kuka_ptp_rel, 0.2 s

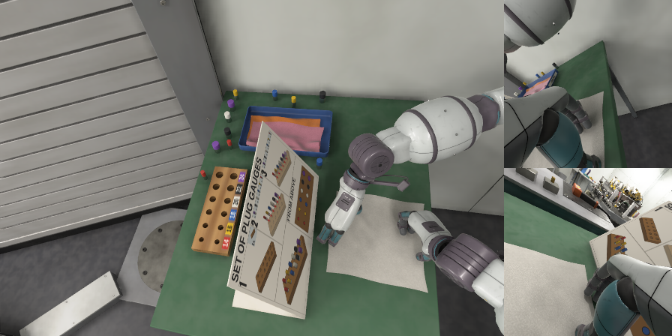R joints 65 4 -44 42 56 -54 -39, 891 46 20, 5 -2 -100, 57 82 1, 52, tips 21 21 153, 30 94 155, 6 94 155. L joints 68 39 -80 86 86 -45 -37, 693 73 21, 5 0 -100, -28 96 -1, 52, tips 21 -22 154, 30 -94 155, 6 -94 154. Torso joints 555. Base. Camera 968 414 945, 17 -51 -84, -98 -11 -14

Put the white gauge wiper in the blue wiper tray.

R: PTP_REL {A1 -0.11, A2 0.10, A3 -0.03, A4 0.34, A5 -0.10, A6 -0.10, A7 0.22}
R: GRIP(44.2)
R: SET_thumb({thumb_x -0.8, thumb_y 3.1, thumb_z 0.8})
R: SET_index({index_x 0.0, index_y -5.7, index_z -0.2})
R: SET_middle({middle_x 0.0, middle_y -5.8, middle_z 0.0})
L: GRIP(40.9)
L: SET_thumb({thumb_x -0.8, thumb_y -6.2, thumb_z -1.2})
L: SET_index({index_x 0.0, index_y 7.4, index_z -1.2})
L: SET_middle({middle_x 0.0, middle_y 4.7, middle_z 0.2})
